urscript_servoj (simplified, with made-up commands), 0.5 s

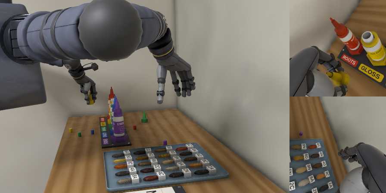R joints 90 94 -86 136 -104 60 -150, 406 -314 237, 0 0 -100, 96 30 0, 96, tips 15 -12 123, 21 106 124, 4 106 125, -13 107 122, -28 104 102. L joints 85 71 -103 124 41 -78 97, 482 341 127, 0 -1 -100, -83 -55 0, 22, tips 15 -28 124, 24 -65 125, 6 -65 125, -10 -41 57, -21 -40 52. Torso joints 763. Base. Camera -173 -949 395, 60 78 -18, 79 -61 -5
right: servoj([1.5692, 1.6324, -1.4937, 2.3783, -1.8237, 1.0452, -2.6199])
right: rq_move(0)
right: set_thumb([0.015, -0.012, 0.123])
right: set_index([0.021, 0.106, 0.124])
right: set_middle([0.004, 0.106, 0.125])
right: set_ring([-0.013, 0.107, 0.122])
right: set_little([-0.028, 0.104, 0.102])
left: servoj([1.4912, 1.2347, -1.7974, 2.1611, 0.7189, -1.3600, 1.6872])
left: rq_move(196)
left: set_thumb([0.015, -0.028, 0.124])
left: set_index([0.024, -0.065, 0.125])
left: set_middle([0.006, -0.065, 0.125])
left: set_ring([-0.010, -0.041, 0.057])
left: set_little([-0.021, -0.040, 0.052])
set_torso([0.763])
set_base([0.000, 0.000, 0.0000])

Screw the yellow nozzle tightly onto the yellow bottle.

right: servoj([1.5690, 1.6334, -1.4938, 2.3791, -1.8233, 1.0443, -2.6202])
left: servoj([1.5493, 0.8499, -1.7075, 1.8182, 0.9196, -1.6680, 1.9537])
left: rq_move(236)
left: set_thumb([0.017, -0.050, 0.117])
left: set_index([0.022, -0.053, 0.122])
left: set_middle([0.006, -0.053, 0.121])
left: set_ring([-0.011, -0.042, 0.056])
left: set_little([-0.021, -0.041, 0.051])
